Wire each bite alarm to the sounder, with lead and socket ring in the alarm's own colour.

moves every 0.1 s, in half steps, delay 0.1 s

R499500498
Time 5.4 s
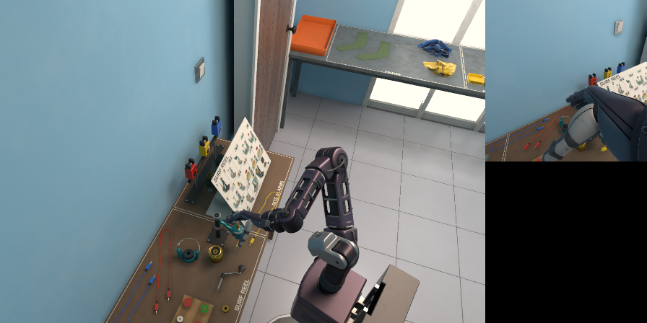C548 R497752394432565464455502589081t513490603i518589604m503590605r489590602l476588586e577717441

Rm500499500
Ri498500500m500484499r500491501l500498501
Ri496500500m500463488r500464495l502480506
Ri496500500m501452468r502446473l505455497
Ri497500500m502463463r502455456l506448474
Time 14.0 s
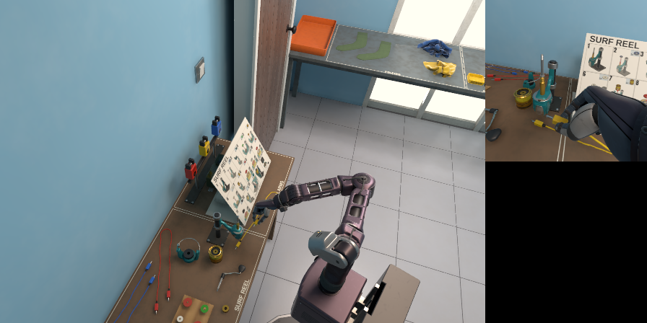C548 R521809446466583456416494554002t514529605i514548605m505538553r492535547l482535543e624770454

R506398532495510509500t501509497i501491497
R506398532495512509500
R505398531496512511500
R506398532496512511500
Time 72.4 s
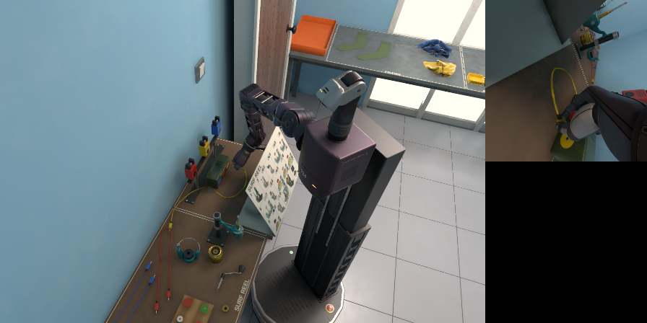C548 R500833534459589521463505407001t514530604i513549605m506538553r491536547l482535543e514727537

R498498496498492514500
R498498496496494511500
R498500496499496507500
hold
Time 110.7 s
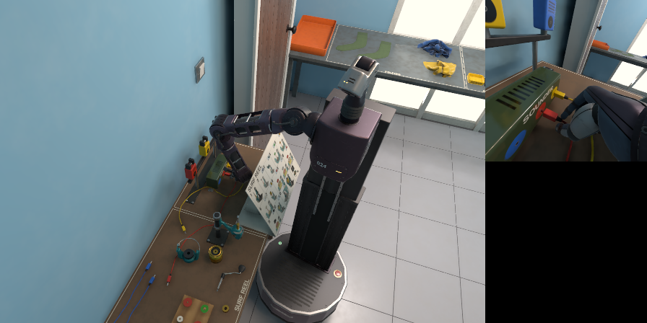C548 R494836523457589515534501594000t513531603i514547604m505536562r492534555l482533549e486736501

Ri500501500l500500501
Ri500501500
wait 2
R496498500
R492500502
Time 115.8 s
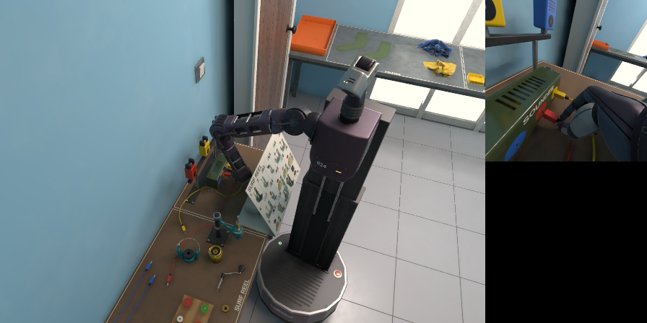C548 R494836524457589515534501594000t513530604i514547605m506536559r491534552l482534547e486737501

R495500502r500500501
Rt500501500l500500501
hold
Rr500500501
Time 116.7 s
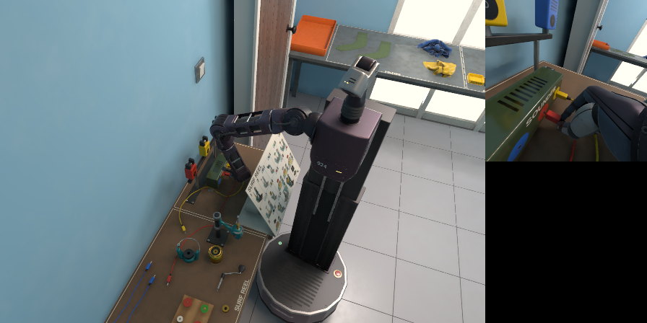C548 R492836525458589515534501594000t512532604i514547605m506536559r491534553l482533548e486736501

Rt503519492i504480491m500500497r500500498l500500498
Rt503520492i504479490r500500498
Rt504521491i505478489m500500497r500500498l500500498
hold
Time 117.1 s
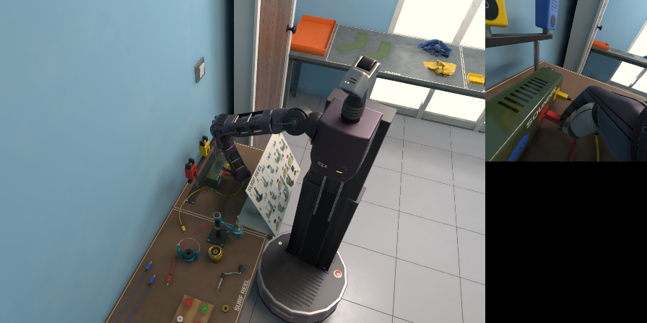C548 R492836525458589515534501594000t512533604i513547605m506537555r492534550l482533545e486736501

Rt504523489i505475487m500500498r500501498l500501498
R489498501t504524488i505474486m500501498
R487498500t504525488r500501498
Ri506473485l500501499
hold
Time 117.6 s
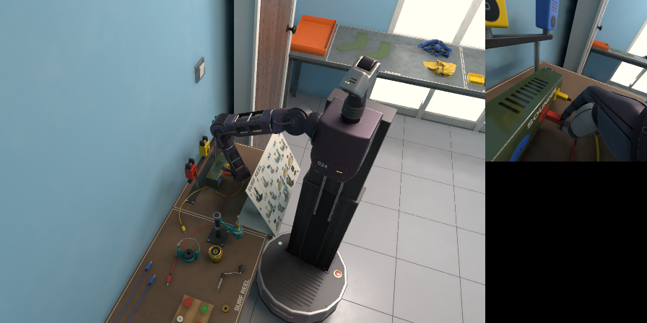C548 R492836525458590515534501594000t511534604i513547605m506538553r492535548l482535543e486736501

hold
R484498499t506528485i507469482r500501499
R481498498t506529484i507468481
R482498499501500502500t506530483i507467480
Rt506531482i508466478
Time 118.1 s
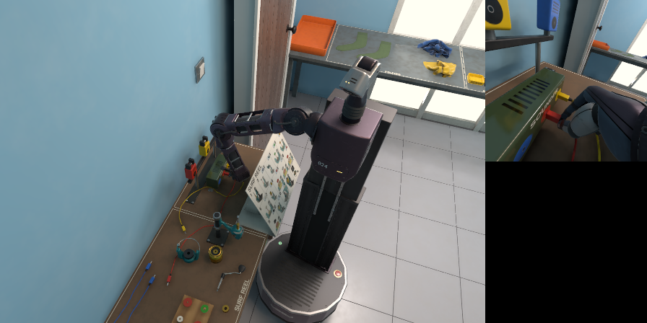C548 R491836525458590515534500594000t512534604i513547606m506538553r492536547l482535543e486735501

R488500499t506531481
hold
hold
R495500498
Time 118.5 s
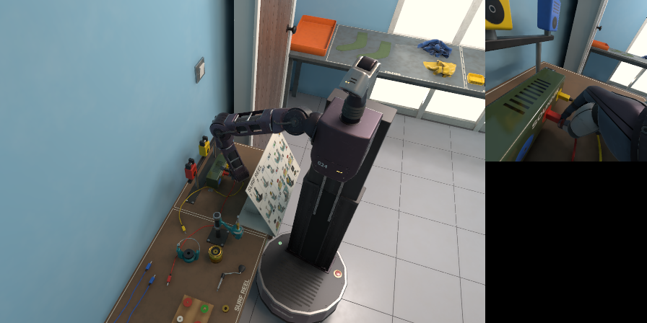C548 R491836524458590515535500594000t512535603i513548606m506538553r492536547l482535543e486735501

R499500498
R503500497
R505500498
R505500498
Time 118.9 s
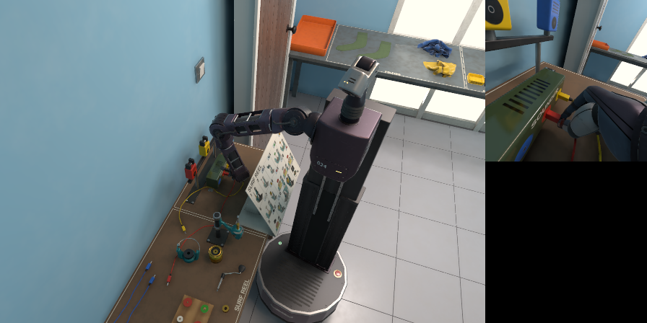C548 R491836524457589515534501594000t513535603i513547606m506538553r492536547l482535543e486735501

Rt504528484i507468480
Rt502521490i505475487m500501499r500501499
hold
Ri505474487
Rt501514494i503482492m500500502r500499501l500500501
Rt500499499i501498498m500498506r500499504l501498505
Rt499488501i499510500m500497508r500497508l500498504
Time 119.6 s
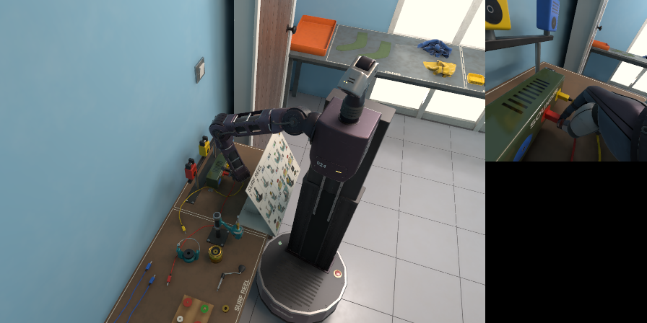C548 R492836524457589515534500594000t514534604i514547606m506538553r492536547l481535543e486736501

Rt499486501i498511500m499498507l501498505
Rt499487501i498512500m499500505r500499504l500499503
Rt500494500i499505500m500500502r500500502l501500503
Rt500499500m500501501
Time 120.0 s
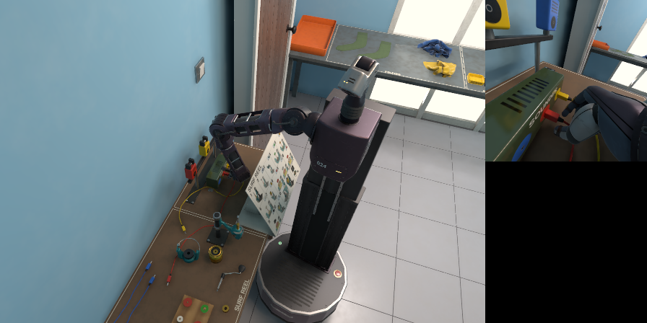C548 R492836524457589515534501594015t513520605i513559606m505536562r492534554l482533549e486736501

Ri500499500r500500501l500500501
hold
R501496497
R501488497
R502478499
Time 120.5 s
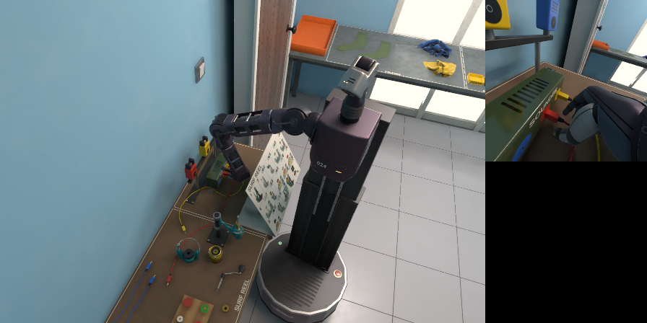C548 R492835524457589515534500594015t513520605i513559606m505537562r492534555l482533550e486735502

R502466499
R502458499
R501458497
R502464499
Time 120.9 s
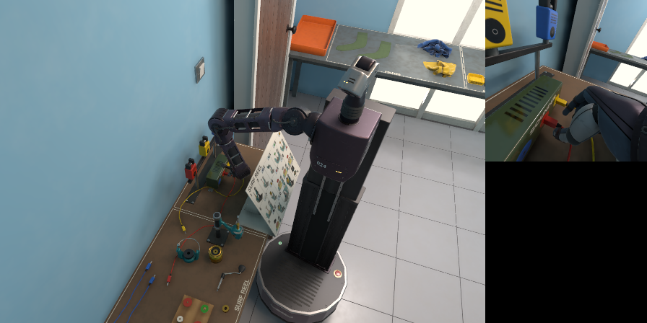C548 R492828524457589515534501594015t513520605i513559606m505537562r492534555l482533550e484728505

R502478499
hold
hold
hold
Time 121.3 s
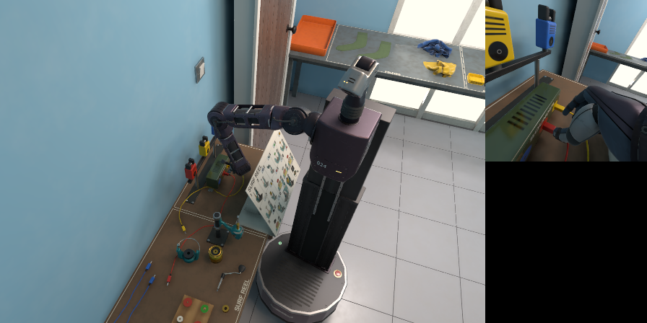C548 R492825524457589515534501594015t513520605i513559606m505537562r492534555l482533550e484726507

R491484504495500502500
R480466514485500507500
R470452520478498510500
R465444525474498510500
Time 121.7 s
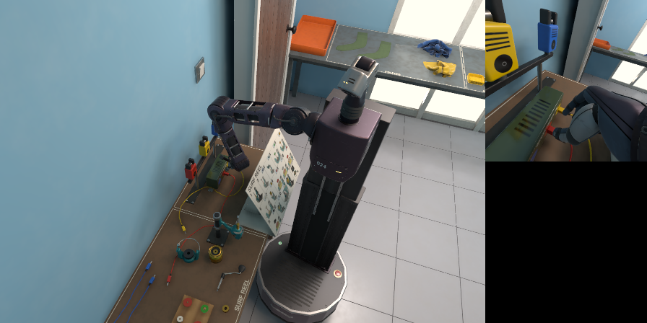C548 R488819526454588507534510594015t513520605i513559606m505537562r492534555l482533550e485717513

R468436526470500511500
R473430523468500512500
R482430517469498514500
R490436511471498513500e547422545
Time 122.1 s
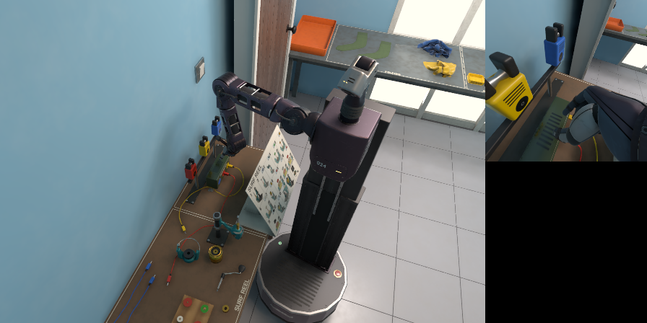C548 R481805531446584488531533589015t513520605i513559606m505537562r492534555l482533550e492697524

R497446508475500512500e550436543
R501452506478500510500e546446534
R504460505482500508500e540458526
R505470502486498504500e536468521
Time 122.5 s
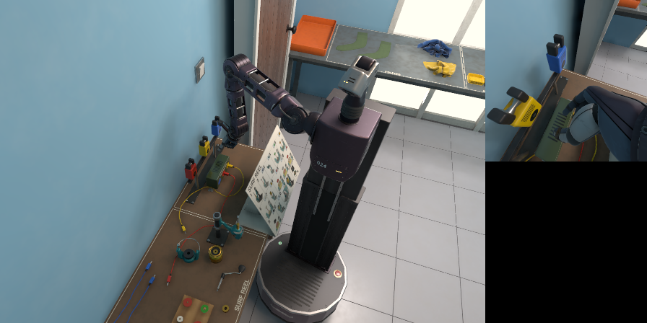C548 R481795532441576475528549582015t513520605i513559606m505537562r492534555l482533550e501686532

R502482499491498504500e525482515
R501492497496500502500
hold
hold
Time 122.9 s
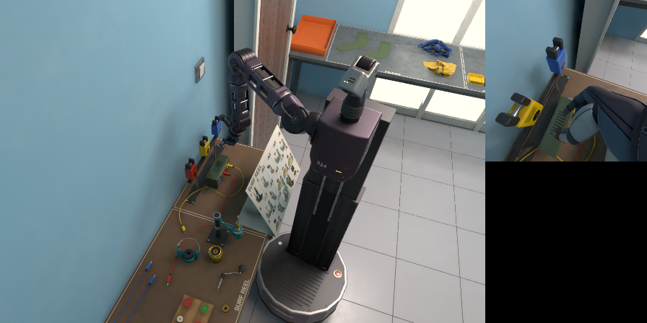C548 R481792532440574471527553580015t513520605i513559606m505537562r492534555l482533550e505683533

hold
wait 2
R500500496
hold
hold
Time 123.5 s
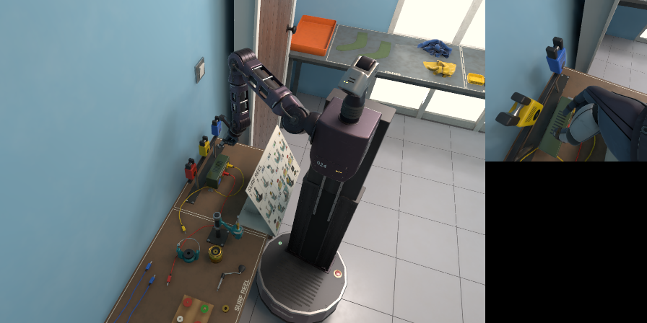C548 R481792532440574471527553580015t513520605i513559606m505537562r492534555l482533550e504683533

R499498498
hold
R501498497 B502500500
B509502500
B518504500
B527506500
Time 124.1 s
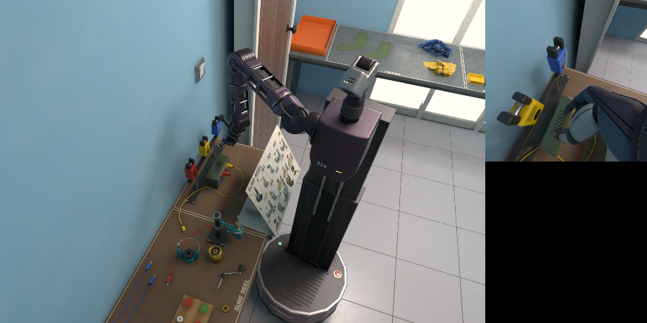C548 R481792531440574471527553580015t513520605i513559606m505537562r492534555l482533550e503683530

B535508500
B543509501
B551511501
B557512500
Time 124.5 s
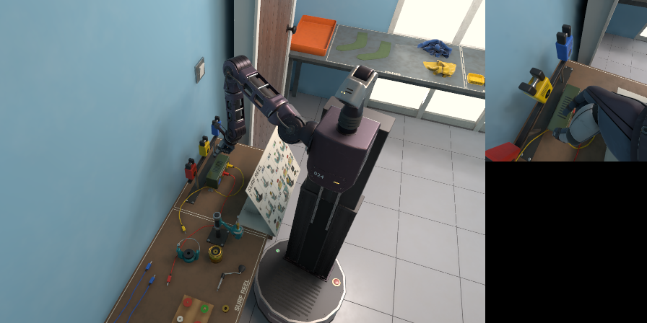C548 R475792514440574471527553580015t513520605i513559606m505537562r492534555l482533550e497683512

B561513500
B564514500
B567515501
B570515501
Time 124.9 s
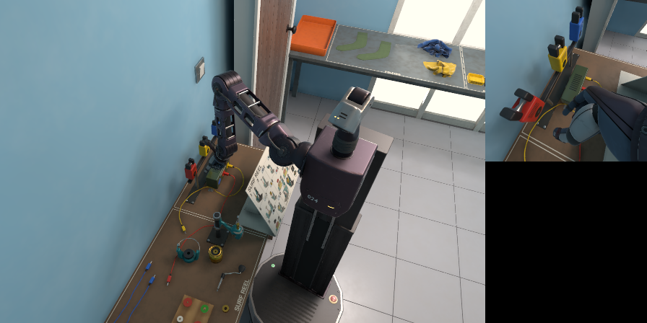C548 R464792485440574471527553580015t513520605i513559606m505537562r492534555l482533550e488683486

B569514501
B566514500
B565514500
B561513500
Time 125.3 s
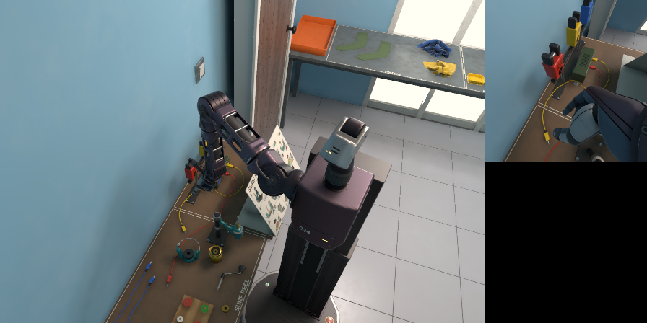C548 R455792460440575471527553580015t513520605i513559606m505537562r492534555l482533550e478683458

B556512501
B549511501
B543509500
B535507500
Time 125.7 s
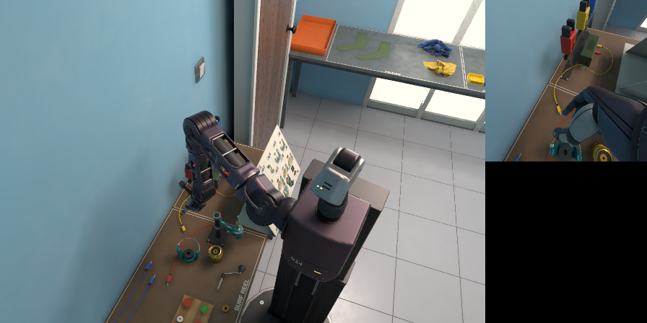C548 R447792437440575471527553580015t513520605i513559606m505537562r492534555l482533550e470683437

B526506500
B517504500
hold
hold
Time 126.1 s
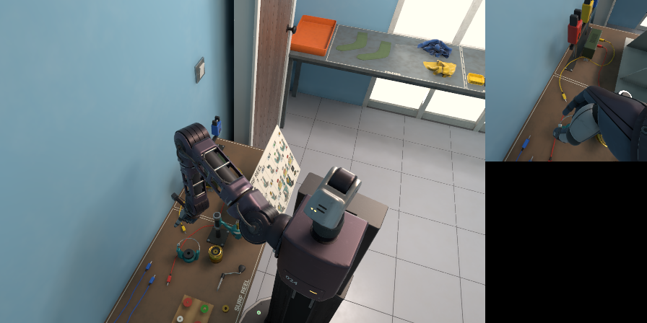C548 R444792427440575471527553580015t513520605i513559606m505537562r492534555l482533550e467683429

hold
hold
hold
hold
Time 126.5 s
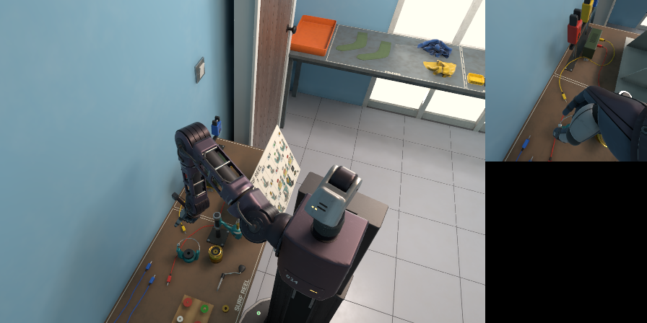C548 R444792429440574471527553580015t513520605i513559606m505537562r492534555l482533550e467683429

hold
R499500498500504500500
R496500500497510503500
R489502501496516506500e495508498
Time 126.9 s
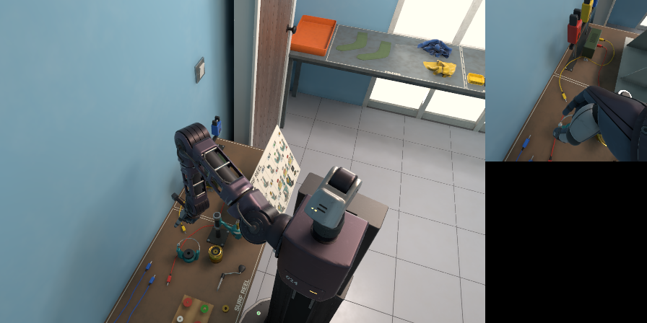C548 R444792428438574472529554579015t513520605i513559606m505537562r492534555l482533550e467683429

R486502502495524509500e488510492
R481504502492532512500e489512494
R478506501490540518500e486516493
R475506503489546520500e482518490
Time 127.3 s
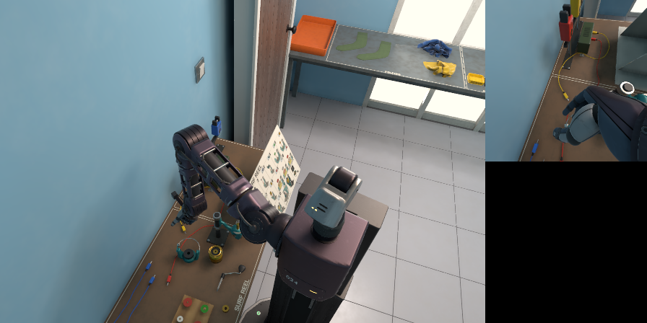C548 R440793429429568481539560570015t513520605i513559606m505537562r492534555l482533550e465686428

R473506504486554522500e482520490
R472508502483560525500e482522490
R471510500480566529500e482526489
R473512499479570532500e477528484
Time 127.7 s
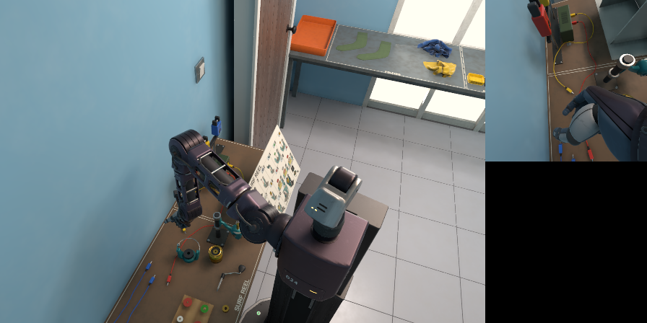C548 R434794431416554506551574545015t513520605i513559606m505537562r492534555l482533550e461690426

R475514498476574535500e476528482
R476514496473578537500e479530483
R478516490472582539500e478530481
R483518486471584542500e477532478
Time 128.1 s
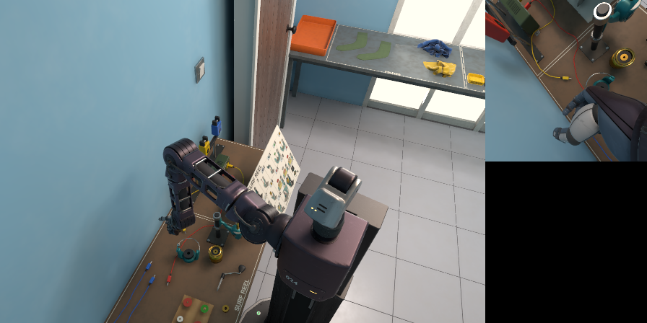C548 R428797432418537544543590503015t513520605i513559606m505537562r492534555l482533550e457696423

R486522480470584545500e476534476
R488524475468584545500
R489526472466586546500
R491526467464586547500
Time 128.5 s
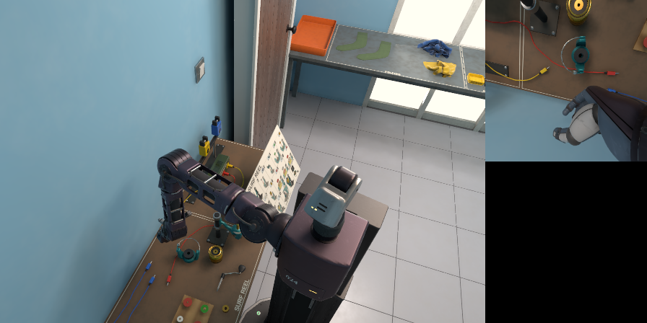C548 R426802430447530579503594467015t513520605i513559606m505537562r492534555l482533550e453703418

R492526459465584549500
R493528457465582549500
R494528454467580548500
R494528452469578547500
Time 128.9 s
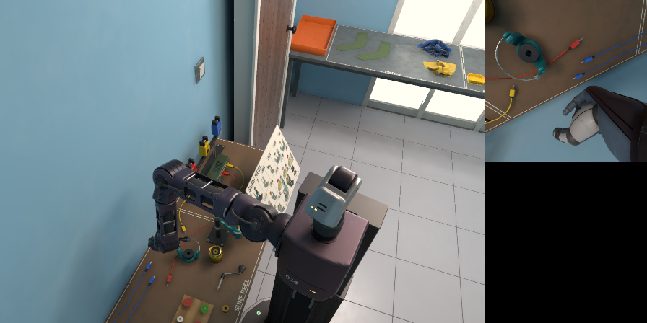C548 R425809421493542590443573461015t513520605i513559606m505537562r492534555l482533550e449709412

R493526451470574545500
R494524452472568544500
R494520454474564540500
R494518459477560537500e494522483
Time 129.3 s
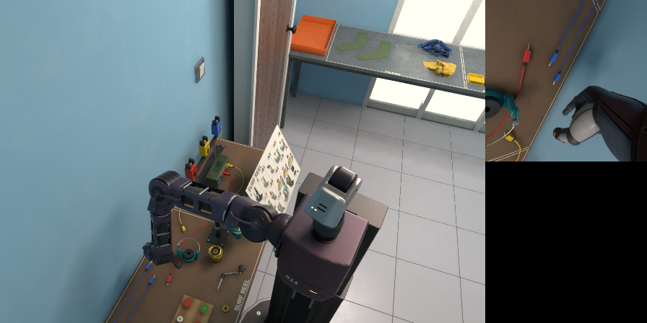C548 R425814412517559579413547484015t513520605i513559606m505537562r492534555l482533550e447714406

R493516461480554533500e495520485
R495514465483548530500e495518485
R495510469486540526500e498518486
R496508473488534521500e500516491
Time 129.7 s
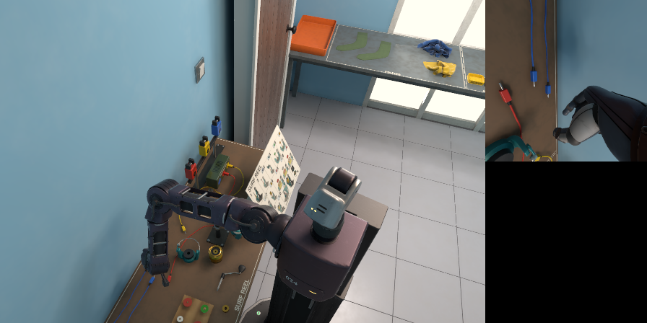C548 R423818404528575560404525514015t513520605i513559606m505537562r492534555l482533550e446718403

R498506481490526518500e498510490
R498504486492518512500
R499502489494510507500
R502502495497506503500
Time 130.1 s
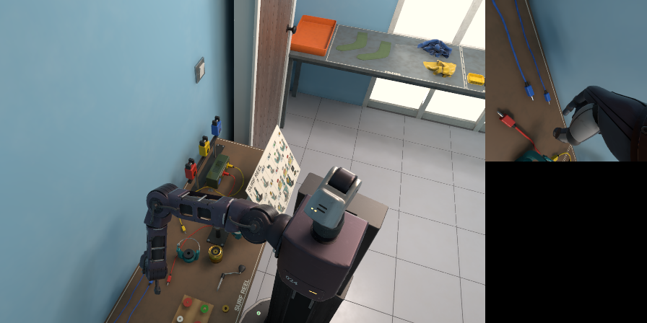C548 R423819400529581550406516529015t513520605i513559606m505537562r492534555l482533550e445720402

hold
hold
R502498499
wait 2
R503498501
hold
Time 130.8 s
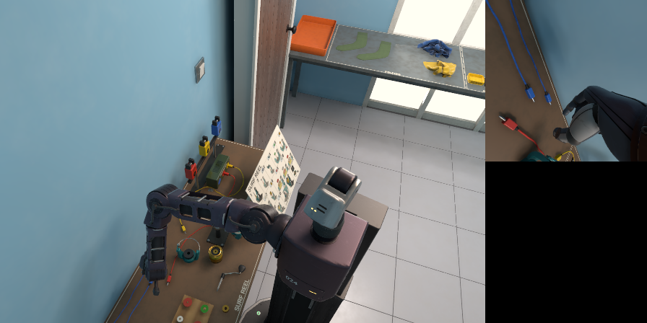C548 R423820400529582549406516530015t513520605i513559606m505537562r492534555l482533550e445720402

R503498501
hold
hold
R491508504503500507500
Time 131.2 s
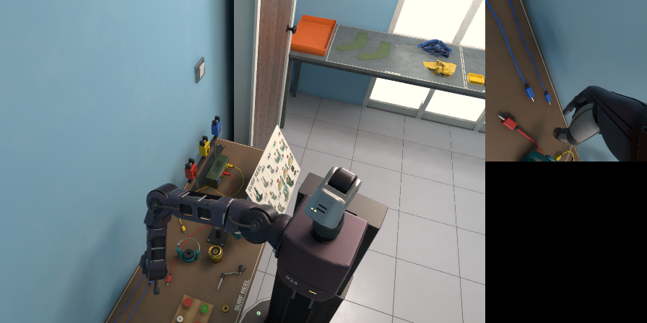C548 R423819400529582549406516530015t513520605i513559606m505537562r492534555l482533550e445720402

R480520509508502514500
R471528513511506519500
R467532515511506524500
R468532517511506524500
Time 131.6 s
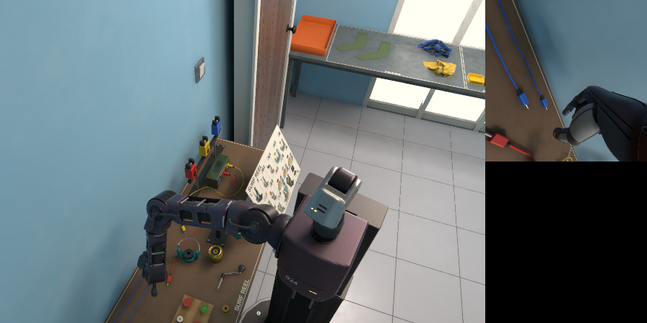C548 R417825403521582553406502534015t513520605i513559606m505537562r492534555l482533550e445727397

R472528515510504522500
R476522511508504518500
R482518508506504513500
R489510505504502509500
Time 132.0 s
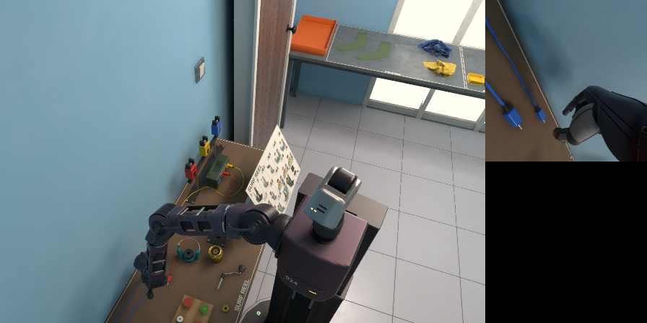C548 R411830406512581558408488537015t513520605i513559606m505537562r492534555l482533550e447735392

R496504502
hold
hold
hold
R499510498
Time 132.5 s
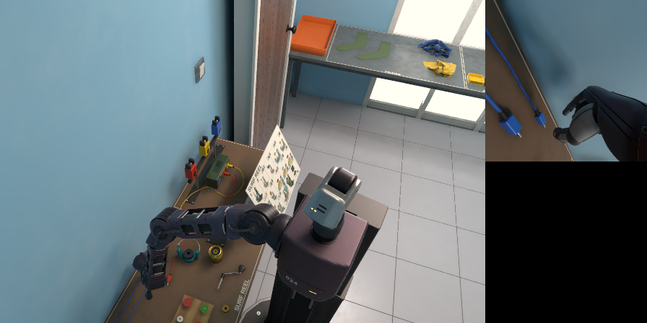C548 R410831406511580558408486537015t513520605i513559606m505537562r492534555l482533550e447736391

R498524496502502499500
R498532496504504498500
R498534496
R498532496502502499500
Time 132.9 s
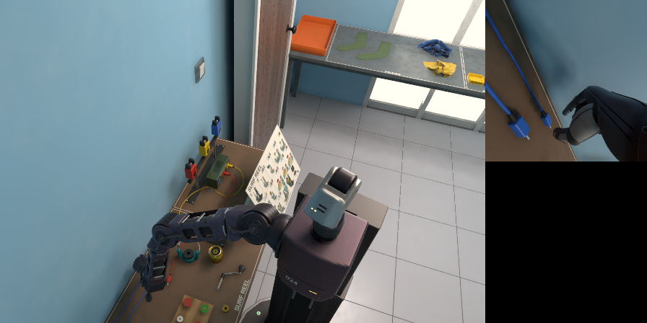C548 R410836406513579559409486538015t513520605i513559606m505537562r492534555l482533550e450743386

R499526498
R502520499
R502514499
R502508499
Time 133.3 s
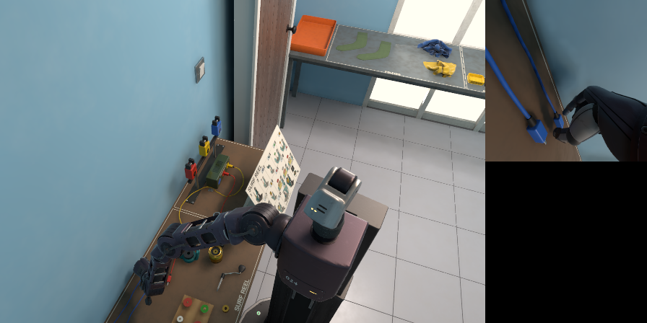C548 R409841406513579560409486539015t512521605i513559606m505537562r492534555l482533550e453749383

R502504499
hold
Rt503499500
Rt503505500i500494500
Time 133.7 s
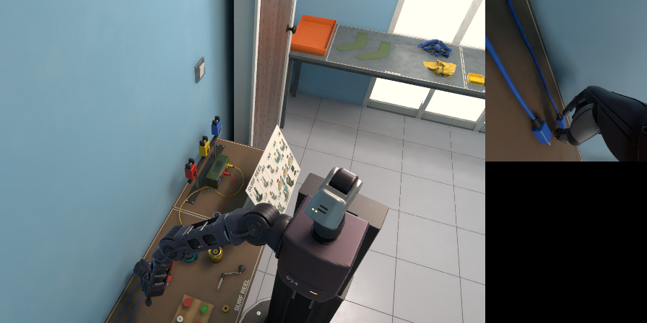C548 R409842405513579560409486539014t510521604i513559606m505537562r492534555l482533550e453749383

hold
Ri500494500
Rt503505500i501494500
Rt503505500i501494500
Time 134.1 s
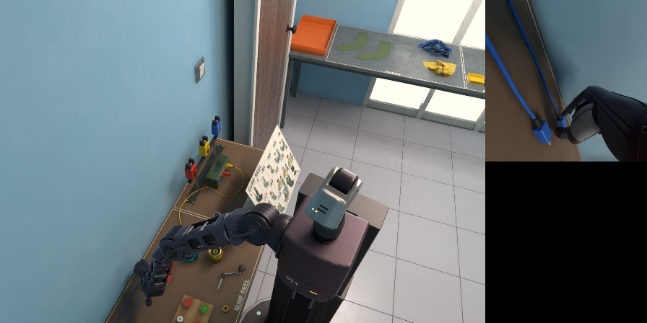C548 R409842405513579560409486539008t510524604i513552606m505537562r492534555l482533550e453749383

Ri501494500
Rt503505500i501494500
Rt503506500i500497500
Rt503508498i501492497
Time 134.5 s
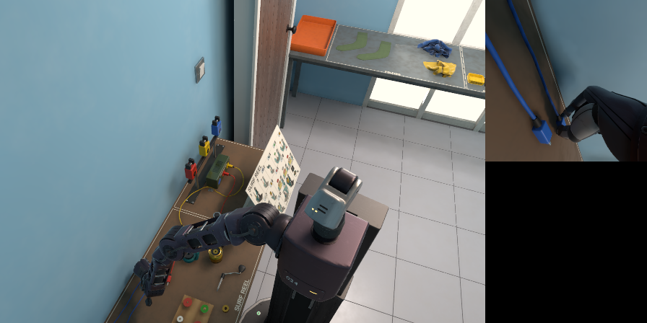C548 R409842405513579560409486539004t510526605i514548607m505537562r492534555l482533550e453749383

Rt504514495i502485493m500500497r500500498l501500498
Rt505521492i504480490
Rt505522492i503482491r500500497
Rt506523492i504481491m500500497l501500498
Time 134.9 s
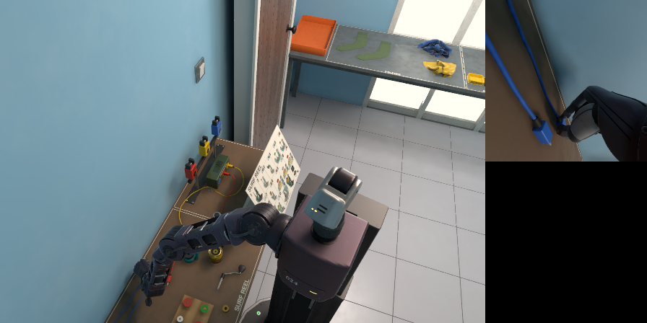C548 R409842405513579560409486539002t509527604i514545605m505537559r492534553l483533548e453749383

Rr500500498
Rt506520493i503482492m500500497r500500498l500500498
Rt505514496i502488496m500500497r500500498l500500498
R502498499t505511497i502490497r500500498
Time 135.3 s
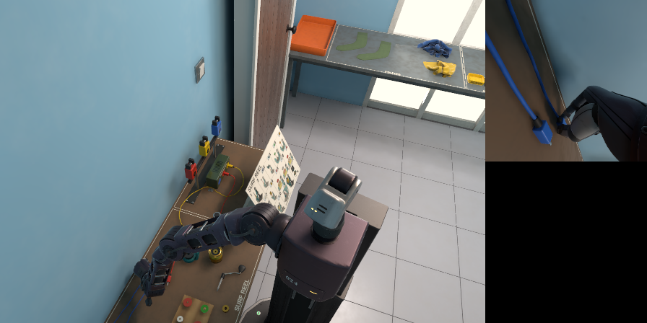C548 R409842405513579560409486539002t509527604i514546606m505537556r492534551l483533546e453749383

R501490488499500498500m500500498r500500498l500500498
R500480476496500495500m500500498r500500498
R499470463490500492500m500501498l500501499
R498462453486500489500r499501499l500501499
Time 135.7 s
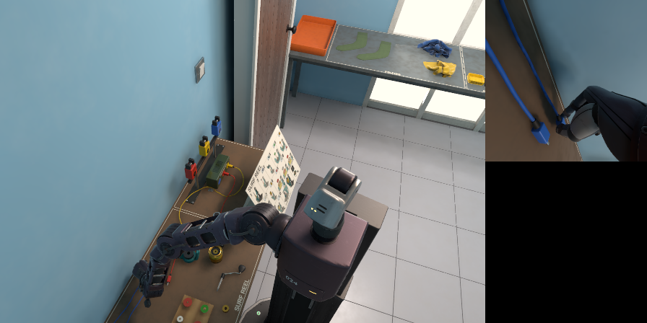C548 R409838400517581556408492539002t511527605i514547606m505537553r492533549l482533544e450745384

R498456442485500487500t502512496i501488495e475448507
R497454431483500486500l500501499e476450505
R495456423479498483500t502511497i501489496r500501499e479456503
R495460421478498481500t503513497i502488496
